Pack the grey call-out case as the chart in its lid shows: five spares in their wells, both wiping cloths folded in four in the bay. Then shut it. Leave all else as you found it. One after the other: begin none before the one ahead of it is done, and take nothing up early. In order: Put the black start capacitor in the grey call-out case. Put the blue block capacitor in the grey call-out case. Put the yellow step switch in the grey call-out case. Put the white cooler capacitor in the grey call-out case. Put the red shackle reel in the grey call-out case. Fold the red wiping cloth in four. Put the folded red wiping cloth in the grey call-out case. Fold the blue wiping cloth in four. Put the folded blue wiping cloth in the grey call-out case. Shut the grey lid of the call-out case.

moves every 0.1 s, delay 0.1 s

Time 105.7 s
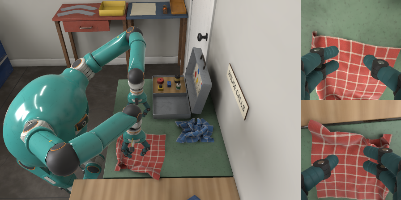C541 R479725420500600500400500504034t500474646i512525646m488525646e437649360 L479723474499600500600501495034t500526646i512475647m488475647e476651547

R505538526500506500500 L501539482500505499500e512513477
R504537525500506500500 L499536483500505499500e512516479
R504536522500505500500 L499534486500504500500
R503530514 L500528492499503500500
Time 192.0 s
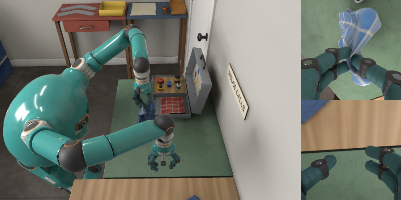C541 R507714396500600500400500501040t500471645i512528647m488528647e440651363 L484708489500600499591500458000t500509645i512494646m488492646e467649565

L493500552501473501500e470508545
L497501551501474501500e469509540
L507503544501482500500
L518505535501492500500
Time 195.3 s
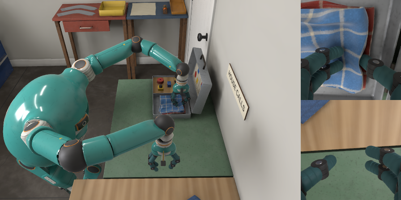C541 R507714396500600499400500501040t500471645i512528647m488528647e440650363 L536742523499600500600501499022t500520646i512481647m488481647e476670564

hold
L500499500
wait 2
L500498500
L500491500
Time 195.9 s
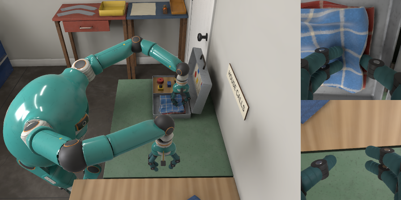C541 R507714396500600499400500501040t500471645i512528647m488528647e440650363 L536741523499600500600501499022t500520646i512481647m488481647e476670564

L500483500500500499500
L499479501e496487501
L495476502e493486504
L486468506
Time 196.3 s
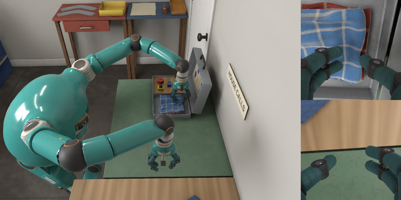C541 R507714396500600499400500501040t500471645i512528647m488528647e440650363 L536735523500600500600500499022t500520646i512481647m488481647e475667565

L477461512
L471457514
L469458514
L470459515
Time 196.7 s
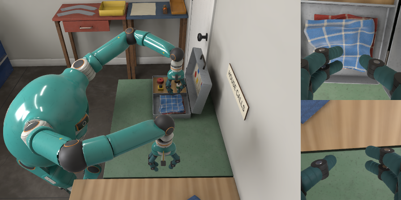C541 R507714396500600499400500501040t500471645i512528647m488528647e440651363 L527719528501600500600499499022t500520646i512481647m488481647e467660573

L472461514
L482476508
L494492503
L500500500
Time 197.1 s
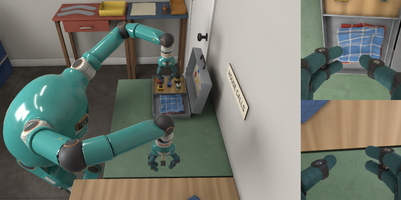C541 R507714396500600500400500501040t500471645i512528647m488528647e440651363 L516704533501600500600499499022t500520646i512481647m488481647e459656581

hold
L502498501500500499500
L515485507500500493500
L530471513500500487500e497492498
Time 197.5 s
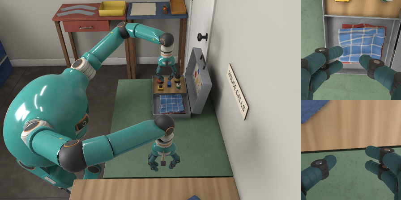C541 R507714396500600499400500501040t500471645i512528647m488528647e440651363 L517703534502600500600498499022t500520646i512481647m488481647e458656581

L536465516500500484500e497490497
L536465516501500484500
L536465516501500484500
L537465516500500483500
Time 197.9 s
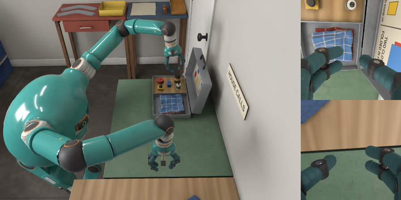C541 R507714396500600499400500501040t500471645i512528647m488528647e440651363 L531690540522598500598478499022t500520646i512481647m488481647e458653579

L536465516500500483500
L536466516501500483500
L537471513501500483500
L537479508500500485500
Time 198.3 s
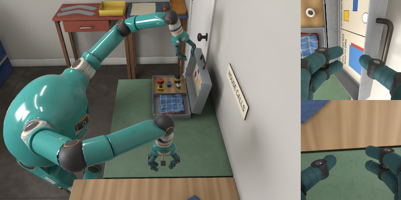C541 R507714396500600499400500501040t500471645i512528647m488528647e440651363 L549673547548588500588452499022t500520646i512481647m488481647e460651576

L531497498500500491500
L522512489
L511512491
L503505497
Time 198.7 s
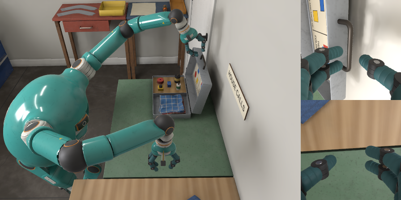C541 R507714396500600499400500501040t500471645i512528647m488528647e440651363 L561672546557583499582443499022t500520646i512481647m488481647e463652572

L500501500500500499500
hold
hold
L503509500
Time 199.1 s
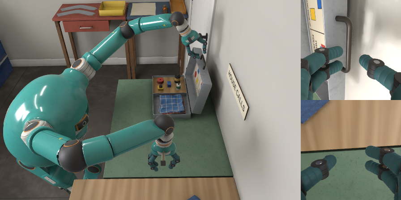C541 R507714396500600499400500501040t500471645i512528647m488528647e440651363 L561673545557582500582443499022t500520646i512481647m488481647e464652572

L507518501e501503501
L509519501
L509515500
L509515500
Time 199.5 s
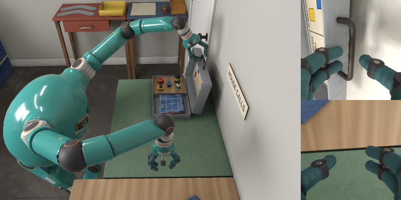C541 R507714396500600499400500501040t500471645i512528647m488528647e440650363 L564679545557582500582443499022t500520646i512481647m488481647e464653572

L509513500
L505507500
L502502500
Lm500499500
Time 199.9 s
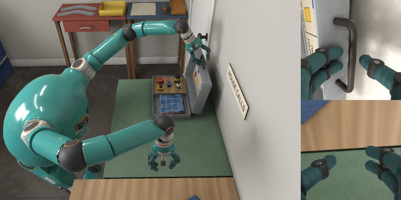C541 R507714396500600499400500501040t500471645i512528647m488528647e440651363 L567683545557582500582443499021t500520646i512482647m488482647e466655571

Li500499500
Lt500496500i500504500m500504500
Lt500495500i500505500m500505500
Lt500495500i500505500
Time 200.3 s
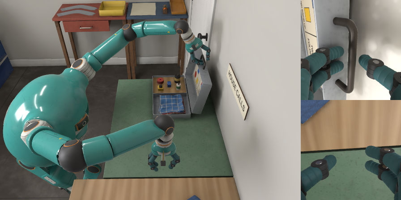C541 R507714396500600499400500501040t500471645i512528647m488528647e440651363 L567684545557582500582443499018t500519646i512483647m488484647e467655571

Lt500499500i500501500m500501500
Lt500494497i500505498m500505498
Lt500498500i500502500m500502500
Lt500494498i500505499m500504499
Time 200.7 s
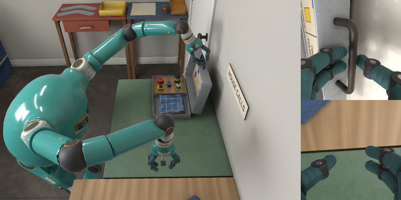C541 R507714396500600499400500501040t500471645i512528647m488528647e440651363 L567684545557582500582443499008t500513644i512488646m488488646e467655571

Lt500489496i500508497m500508497
L499500500t500502501i500499501m500499501
L494499500499500500500t500504502
L487498500t500507503i500495502
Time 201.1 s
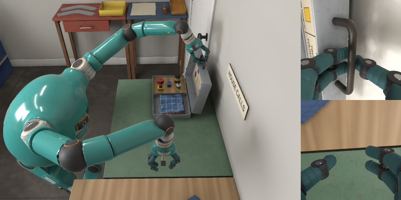C541 R507714396500600499400500501040t500471645i512528647m488528647e440651363 L567684545557582500582443499001t500510644i512492645m488491645e466655571

L477496500498500501500
L467494500497500501500t500501501
L460495500496500502500
L458498500496500502500t500498500
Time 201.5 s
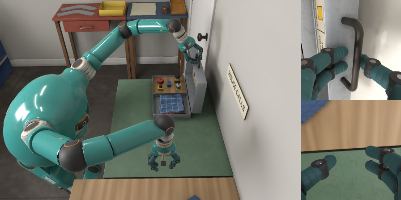C541 R507714396500600500400500501040t500471645i512528647m488528647e440651363 L556682545557582497582443501011t500516647i512488647m488488647e460655578

L458502499496500502500t500497499
L459505499496500502500t500497499
L459508500496500502500t500497499
L460510500497501502500t500497499
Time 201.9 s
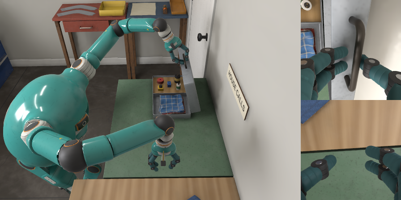C541 R507714396500600500400500501040t500471645i512528647m488528647e440651363 L537683545555583492583445505009t500514646i512488647m488488647e449657589

L461514500497501502500
L462516499496500503500t500499500
L463519500496500503500
L465522500496501502500t500501500
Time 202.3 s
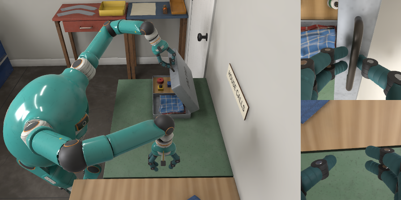C541 R507714396500600500400500501040t500471645i512528647m488528647e440651363 L518691545553584488585448507007t500512646i512488647m488488647e434663599

L467525500496501502500
L468527500496500502500e472516511
L470530499496500502500m500501499
L472531499496501502500
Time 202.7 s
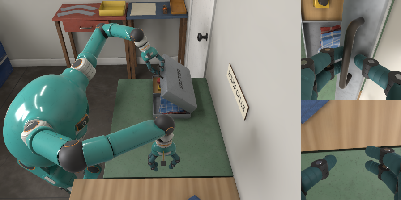C541 R507714396500600499400500501040t500471645i512528647m488528647e440651363 L506701545551584483586450510008t500513646i512488647m488487647e424668603

L475534500497501502500
L478535500497501501500e474512505
L480537500496500502500m500502499e478512503
L483538500
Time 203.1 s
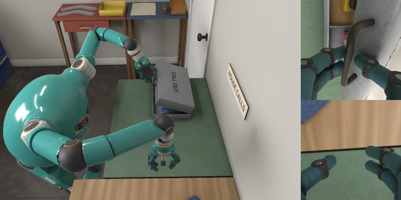C541 R507714396500600500400500501040t500471645i512528647m488528647e440651363 L495718545549584478587452512008t500513646i512488647m488487647e410674607

L486537500499500501500
L490534500499501500500
L494526500m500503499
L497517500
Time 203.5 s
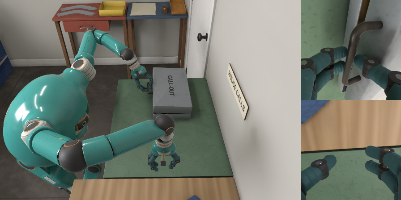C541 R507714396500600499400500501040t500471645i512528647m488528647e440651363 L490732545548584477587453512008t500513646i512488647m488487647e406675607

L498508500
hold
L500500500
hold
L500500500t500504500i500496500m500497500
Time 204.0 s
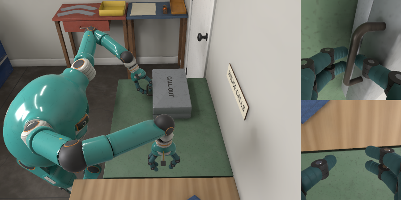C541 R507714396500600499400500501040t500471645i512528647m488528647e440651363 L490735545548584477587453512008t500513646i512488647m488489646e405674607

L499500500t500506500i500494500m500494500
L498501500m500493500
Lm500495500
L499499500m500498500
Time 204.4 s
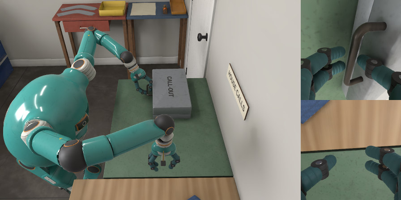C541 R507714396500600499400500501040t500471645i512528647m488528647e440651363 L490735545548584477587453512017t500518646i512483647m488484646e405674607

L496493502e493505500
L493487504e487510500
L493486504e488524501
L494487504e492540501
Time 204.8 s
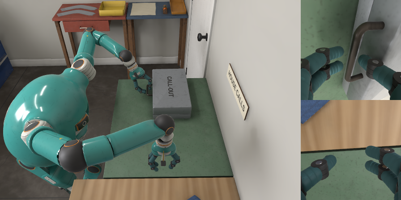C541 R507714396500600499400500501040t500471645i512528647m488528647e440651363 L488733546548584477587453512020t500519646i512482647m488482646e402676607

L496484505501500502500e500531500
L498479509504500504500e506501500
L502472514507501507500e514477501
L506468517508501510500
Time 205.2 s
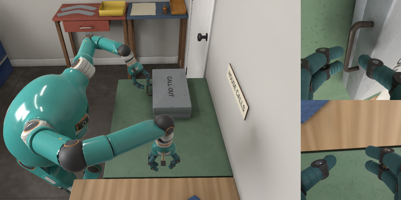C541 R507714396500600499400500501040t500471645i512528647m488528647e440651363 L486725549546586479589455511020t500519646i512482647m488482646e401686607

L509466518509501511500
L510465519510502511500
L510465519510502511500
L510465519510501511500
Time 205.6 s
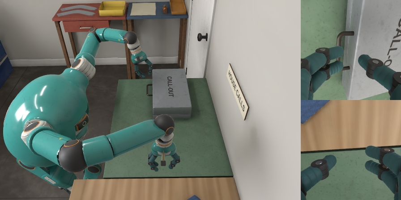C541 R507714396500600499400500501040t500471645i512528647m488528647e440651363 L489709558530595491595470502020t500519646i512482647m488482646e416673606

L508473515508501508500
L504488507
hold
hold
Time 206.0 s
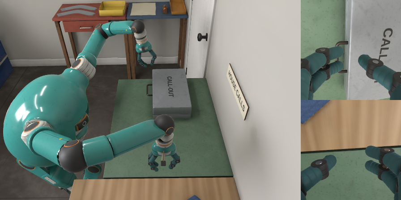C541 R507714396500600499400500501040t500471645i512528647m488528647e440651363 L491700563521598499598479499020t500519646i512482647m488482646e422669604

L500500500
hold
hold
hold
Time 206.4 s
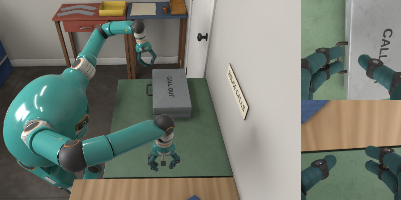C541 R507714396500600499400500501040t500471645i512528647m488528647e440651363 L491700563521598500598479499020t500519646i512482647m488482646e422669604

hold
hold
hold
hold
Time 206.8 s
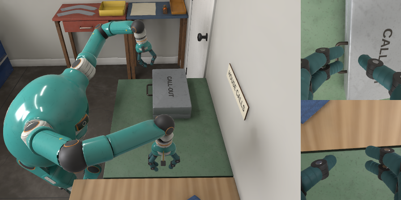C541 R507714396500600499400500501040t500471645i512528647m488528647e440651363 L491700563521598500598479499020t500519646i512482647m488482646e422669604

done
